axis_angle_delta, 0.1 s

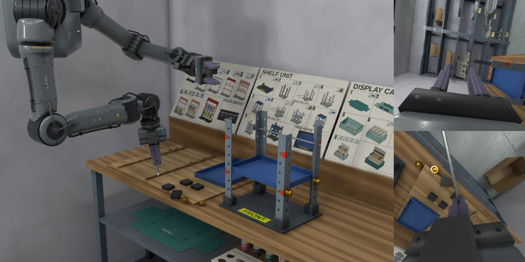R 352 -38 133, 13 0 -99, -99 -10 -13, 5. L 555 -28 433, 36 -93 -1, 2 1 -100, 42. Base. Camera 487 -1771 754, 0 96 -28, 100 -1 -1

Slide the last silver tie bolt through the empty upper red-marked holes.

right position: 1.0 -4.6 1.2; rotation: 0.07 -0.92 -0.38 2.0; gripper: 0.0
left position: -2.0 1.4 -4.9; rotation: 0.07 0.04 -1.00 3.1
base: 0.0 0.0 0.0
